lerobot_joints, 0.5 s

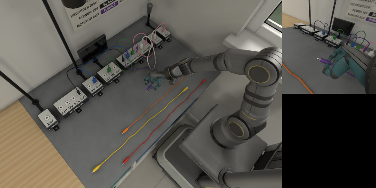R joints 14 16 10 128 -93 -31 100, 462 103 873, -9 52 -85, 99 16 0, 2, tips 14 27 90, 15 48 92, 5 37 54. Torso joints 492. Base. Camera 213 452 1655, 29 -34 -90, -69 -72 5
{"j1.pos": 13.5, "j2.pos": 16.1, "j3.pos": 9.7, "j4.pos": 127.6, "j5.pos": -93.0, "j6.pos": -31.2, "j7.pos": 100.3, "grip.pos": 3, "thumb_x.pos": 14.3, "thumb_y.pos": 27.2, "thumb_z.pos": 90.3, "index_x.pos": 15.3, "index_y.pos": 47.6, "index_z.pos": 91.9, "middle_x.pos": 5.3, "middle_y.pos": 36.7, "middle_z.pos": 54.4, "t1.pos": 491.9, "forward.pos": 0.0, "left.pos": 0.0, "turn_left.pos": 0.0}

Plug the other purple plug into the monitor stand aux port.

{"j1.pos": 13.3, "j2.pos": 14.2, "j3.pos": 9.4, "j4.pos": 127.3, "j5.pos": -96.3, "j6.pos": -31.8, "j7.pos": 104.5, "grip.pos": 1, "thumb_x.pos": 15.0, "thumb_y.pos": 30.5, "thumb_z.pos": 89.1, "index_x.pos": 16.1, "index_y.pos": 44.5, "index_z.pos": 90.1, "middle_x.pos": 5.3, "middle_y.pos": 36.7, "middle_z.pos": 55.1, "t1.pos": 491.9, "forward.pos": 0.0, "left.pos": 0.0, "turn_left.pos": 0.0}
